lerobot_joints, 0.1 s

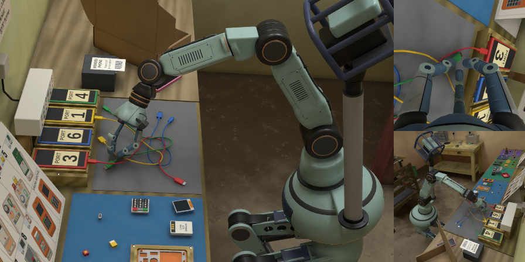R joints 0 14 89 38 45 -11, 618 110 50, 39 43 -81, 92 -27 29, 16, tips 0 -16 147, 14 8 146, -14 8 146. Torso joints 20. Base. Camera 556 1529 1227, -9 -79 -61, -99 5 9
{"j1.pos": -0.2, "j2.pos": 13.5, "j3.pos": 88.6, "j4.pos": 37.6, "j5.pos": 44.9, "j6.pos": -10.9, "grip.pos": 12, "thumb_x.pos": 0.0, "thumb_y.pos": -16.3, "thumb_z.pos": 146.8, "index_x.pos": 14.1, "index_y.pos": 8.0, "index_z.pos": 146.2, "middle_x.pos": -14.0, "middle_y.pos": 7.9, "middle_z.pos": 146.3, "t1.pos": 19.9, "forward.pos": 0.0, "left.pos": 0.0, "turn_left.pos": 0.0}

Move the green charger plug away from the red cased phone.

{"j1.pos": -0.4, "j2.pos": 14.0, "j3.pos": 90.1, "j4.pos": 38.5, "j5.pos": 42.7, "j6.pos": -11.4, "grip.pos": 12, "thumb_x.pos": 0.0, "thumb_y.pos": -16.2, "thumb_z.pos": 146.8, "index_x.pos": 14.2, "index_y.pos": 8.2, "index_z.pos": 146.3, "middle_x.pos": -14.1, "middle_y.pos": 8.1, "middle_z.pos": 146.4, "t1.pos": 19.9, "forward.pos": 0.1, "left.pos": 0.0, "turn_left.pos": 0.0}
